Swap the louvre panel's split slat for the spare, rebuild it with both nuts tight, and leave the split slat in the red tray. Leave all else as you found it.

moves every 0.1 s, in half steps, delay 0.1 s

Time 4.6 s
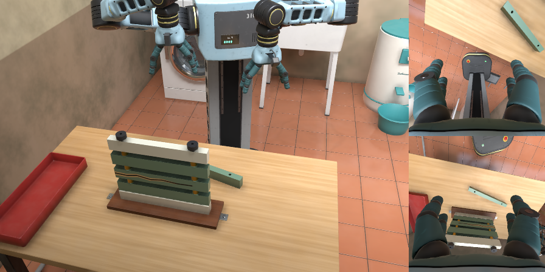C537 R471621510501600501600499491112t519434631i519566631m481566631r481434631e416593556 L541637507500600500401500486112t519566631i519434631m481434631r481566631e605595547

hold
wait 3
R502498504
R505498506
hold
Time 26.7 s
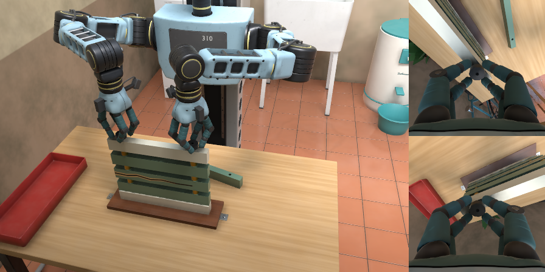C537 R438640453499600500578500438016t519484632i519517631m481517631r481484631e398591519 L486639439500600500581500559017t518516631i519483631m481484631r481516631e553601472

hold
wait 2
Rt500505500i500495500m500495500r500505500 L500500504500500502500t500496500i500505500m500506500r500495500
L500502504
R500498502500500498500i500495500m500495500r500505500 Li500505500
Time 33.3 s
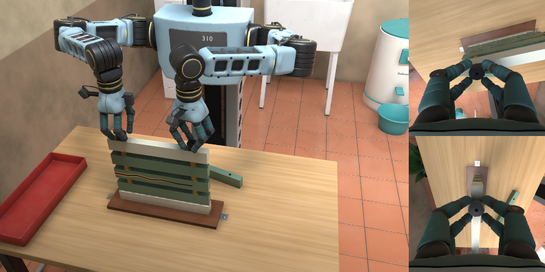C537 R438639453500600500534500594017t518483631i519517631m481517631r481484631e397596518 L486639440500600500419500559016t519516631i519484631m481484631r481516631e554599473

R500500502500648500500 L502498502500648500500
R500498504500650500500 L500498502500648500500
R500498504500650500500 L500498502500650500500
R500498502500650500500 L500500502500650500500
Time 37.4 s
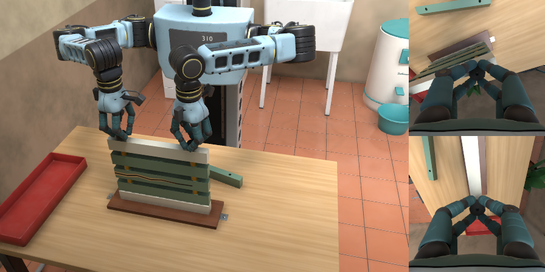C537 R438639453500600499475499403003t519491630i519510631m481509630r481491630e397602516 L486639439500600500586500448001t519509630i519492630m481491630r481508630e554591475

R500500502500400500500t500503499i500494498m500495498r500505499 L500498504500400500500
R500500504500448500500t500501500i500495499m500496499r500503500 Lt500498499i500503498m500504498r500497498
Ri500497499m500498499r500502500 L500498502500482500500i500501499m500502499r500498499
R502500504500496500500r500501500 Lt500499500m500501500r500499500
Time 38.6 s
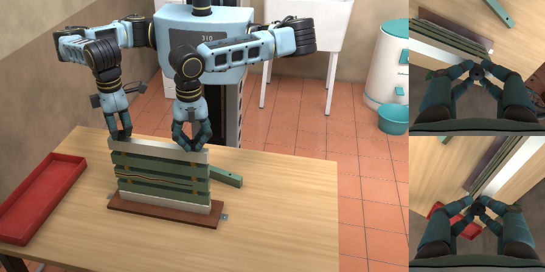C537 R438639453501600500538500407014t519484631i519515631m481514631r481485631e397602516 L486639440500600499600500509014t518516631i519485631m481485631r481515631e553588476

R502500502500630500500i500501500m500503500 L502502502500630500500
R500500502500644500500m500500501 L502500502500644500500r500499500
R500500502500648500500m500498500 L500498502500648500500i500501500
R500498502500648500500 L500498504500648500500
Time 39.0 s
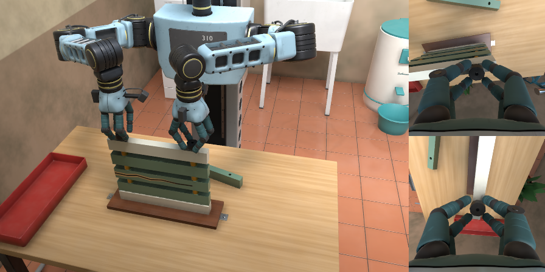C537 R438639453500600500465500406018t519483631i519517631m481518631r481483631e397602516 L486639439500600500579500439017t518516631i519483631m481484631r481517631e554591475

R500498502500648500500 L500500504498648500500
R500498502500648500500e502486504 L500500504498648500500
R500498502500648500500 L500500502498648500500
R500498504500648500500 L502500502500648500500
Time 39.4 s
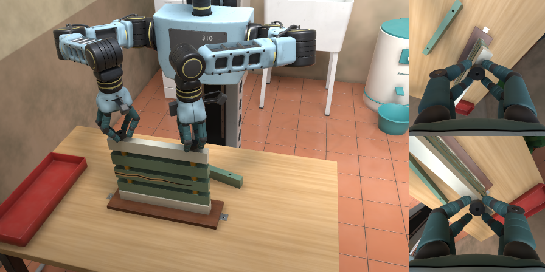C537 R438639453500600500410500457018t519483631i519517631m481516631r481483631e397601516 L486639440499600500514500401016t518516631i519484631m481484631r481516631e554593474

R500498504498648500500 L500498502500648500500e496510496
R500500504500648500500 L500498502500648500500
R500500502500648500500 L500498502498650500500
R500500502500648500500 L502500502498650500500
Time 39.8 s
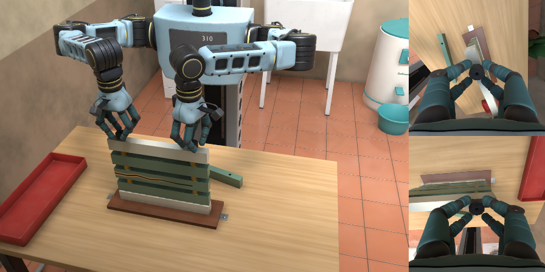C537 R438639453500600500410500543018t519483631i519517631m481516631r481483631e397598517 L486639440499600500433500426016t518516631i519484631m481484631r481516631e554595473

R502498502500648500500 L502500502498648500500
R502498502500648500500 L500500502498648500500
R500498502500648500500 L500500504498648500500
R500500502500648500500 L500498504500648500500
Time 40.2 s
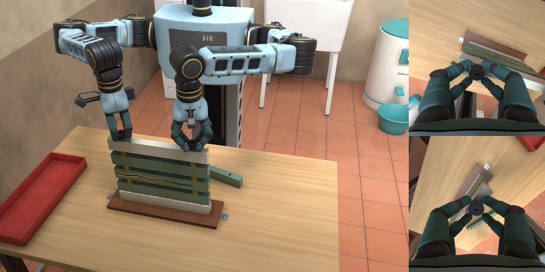C537 R438639453500600500476500597018t519483631i519517631m481516631r481483631e397597517 L486639439499600500400499505016t518516631i519484631m481484631r481516631e554598473

R500498502500648500500 L502498502500648500500e496504498
R500498504500648500500 L500498502500648500500
R500498504500648500500 L500500502498648500500
R500500502500648500500e504484504 L500500502498648500500
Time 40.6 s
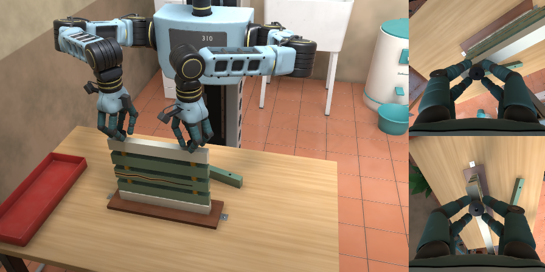C537 R438639453500600500568500574018t519483631i519517631m481516631r481483631e397595518 L486639440500600500450500587016t518516631i519484631m481484631r481516631e554599472

R500500502500648500500 L502500502500648500500
R502498502500638498500 L502498502500640500500
R502498502500598498500 L502498502500600500500
R500498502500552500500
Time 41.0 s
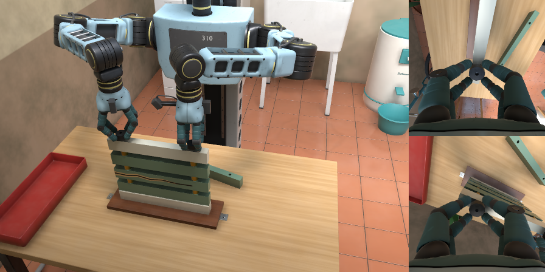C537 R438639453500600500600500507018t519483631i519517631m481516631r481483631e398593518 L486639439499600500524500597016t518516631i519484631m481484631r481516631e554600472

L500498504500518500500
hold
hold
Rt500504500i500495500m500495500r500504500 L500500502t500495500i500505500m500505500r500494500
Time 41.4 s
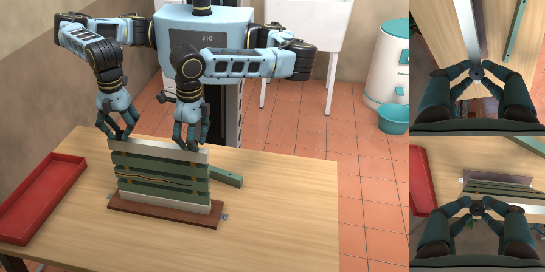C537 R438639453500600500599500484018t519483631i519517631m481516631r481483631e398592518 L486639440499600500546500589016t518516631i519484631m481484631r481516631e554601472

R500500502 L500500502500500498500
Ri500495500m500495500 Lt500495500i500505500m500505500
R500500502500492500500t500504500i500496500r500504500 L500500502498492498500t500497499i500504499m500504499r500495498
R500500504500450500500t500501499i500496498m500496498r500503499 L500500502498450500500t500495498i500508497m500508497r500491496
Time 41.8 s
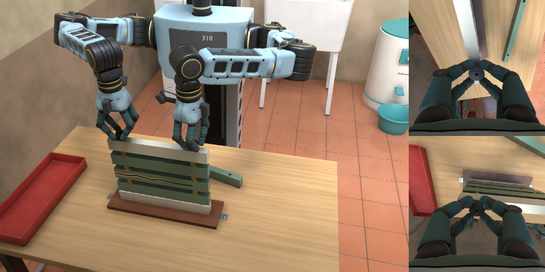C537 R438639453500600500599500484010t519487631i519513631m481513631r481487631e398592518 L486639440500600500546500589008t518512631i519488631m481488631r481512632e553601472

R500500504500404500500t500504498i500492496m500491496r500507497 L500500502498404500500t500499500i500502500m500501500r500499499
R500500504500370500500t500505497i500489494m500488494r500510495 L500498502500368500500
R500498504500356500500 L500498502500356500500t500501501
R500498504500352500500t500504499i500492497m500491496r500510496 L500498504500352500500e496492502
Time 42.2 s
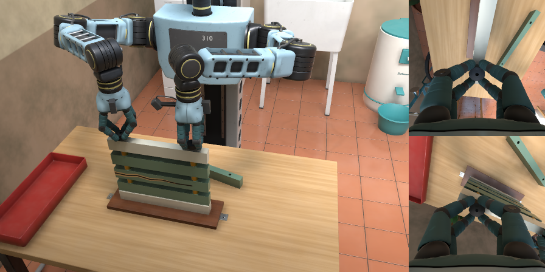C537 R438639453500600500596500528001t519490629i519508629m481508629r481489630e398594518 L486639439500600500503500600005t518511631i519490631m481489631r481511631e553600472

R498496504500352500500 L500500504498352500500r500499500
R498498504500352500500 L500498504498352500500t500499499
R498498504500352500500t500503499 L500498502498352500500t500499499
R498498504500352500500t500504499i500493497m500492497r500508497e502506496 L500498502498352500500r500500501e498488504
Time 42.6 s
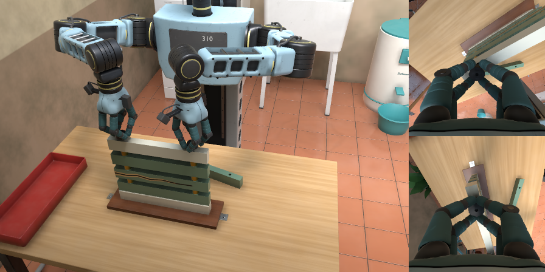C537 R438639453500600500540500592000t519492629i519506629m481506629r481492629e397597517 L486639439500600500425500566005t518511632i519490631m481489631r481510631e553599472

R500498502498352500500 L500498502498352500500i500499500
R500498502498352500500i500493497 L500498502498350500500
R500498502500352500500i500492497r500509497 L500500502500350502500
R500498502500352500500t499504499 L500500502500352502500
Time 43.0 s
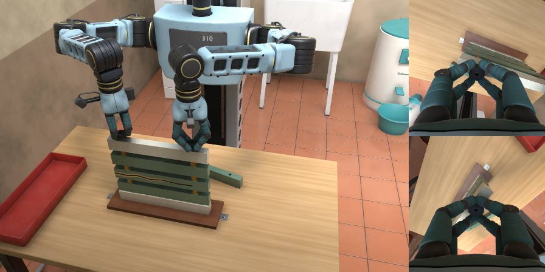C537 R438639453500600500454500589000t519492629i519506629m481505629r481493629e397598517 L486639439501600500401500484005t518511631i519490631m481489631r481510631e554597473

R500498502500352500500m500493497 L502500502500352500500r500501500
R500498504500352500500 L500498504500352500500e496484504
R500498504500352500500i500493497m500494497r500507497 L500498504500352500500
R500498504500350500500t500503499i500495498m500496498r500505498 L500498504498352500500
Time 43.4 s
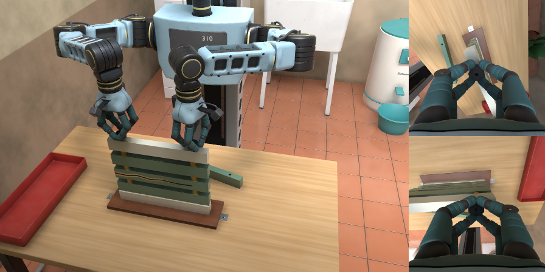C537 R437639453500600500402500522000t519492629i519506629m481505629r481493629e397600516 L486639439500600500450500413005t518511631i519489631m481489631r481510631e554595474

R500500504500350500500t500501500i500497499m500498499r500503499 L500498504498352500500
R500500504500352500500t500500501i500498500m500500499r500501500 L500500504500352500500r500501500
R500500504502352500500t499499500i500499500m500501500 L500500502500352500500
R500500504502352500500t499499500i500499500r500500501 L500498502500350500500
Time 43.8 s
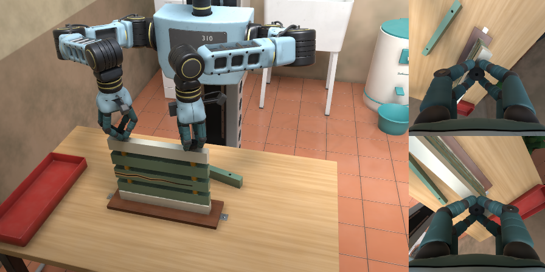C537 R438639453500600499422500438000t519493630i519507630m481506629r481493630e397601516 L486639440500600499535499406005t518511631i519489631m481489631r481511631e554592474

R500500504502352500500t499499500i500499500m500501500 L500498502500350500500e495484507
R500500504500352500500i500500501r500499500 L500498504500352500500
R500498504500360500500t500499501m500501501r500499500 L500496504498360500500
R500486504500400500500 L500484502498402500500
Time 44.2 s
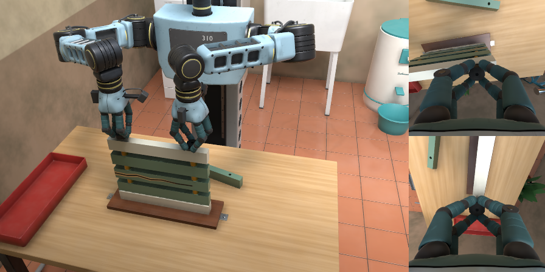C537 R438639453500600500509500400001t519492630i519509631m481508630r481493630e397603516 L486639440501600500598499479005t519511631i519489631m481489631r481511631e553589476

R500470504t500499501 L500470502500448502500
R500458504500482500500i500499499 L502460502500482502500t500500501m500501500
R500456504 L502458504i500501500r500499500
R500472502t500499500i500502500m500502500r500498501 L502470504
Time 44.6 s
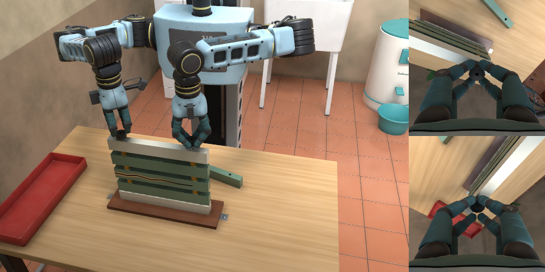C537 R438634453500600500541500409002t519491631i519509631m481509631r481492630e398601515 L486635439500600500599500512006t519511631i519489631m481489631r481511631e553586477

R500486502i500502500
hold
Rt500499500
L500498502t500499499
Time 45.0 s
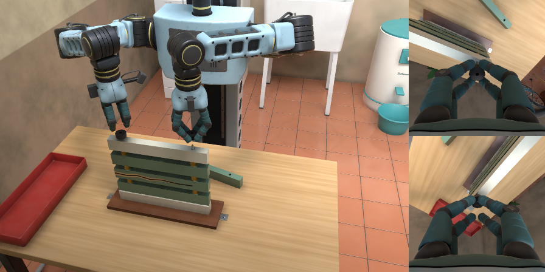C537 R437632453500600500541500409004t519490631i519510631m481510631r481490631e399600515 L486632440500600500599500512005t519511632i519489631m481490631r481511631e553586477

Rt500493500i500506500m500506500r500493500 L502498502r500498499
R502498502t500487500i500513500m500513500r500487500 L512496503
R500498502500500498500 L526498503500502500500
L561512504500506500500i500501499
